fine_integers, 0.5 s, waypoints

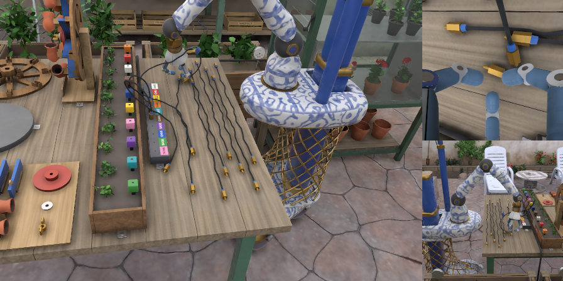R 461 -146 36, -18 -34 -92, 45 81 -38, 26, tips 0 -21 133, 18 11 133, -18 10 133. Base. Camera 677 1229 805, -21 -75 -63, -97 20 9
46124,-14626,3560,-7430,-29027,5805,2606,0,-2104,13251,1827,1065,13297,-1819,1030,13270,0,0,0

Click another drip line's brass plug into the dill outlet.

45976,-13222,2933,-3296,-29003,9385,2608,0,-2067,13311,1843,1067,13291,-1782,1050,13322,15,-5,-5
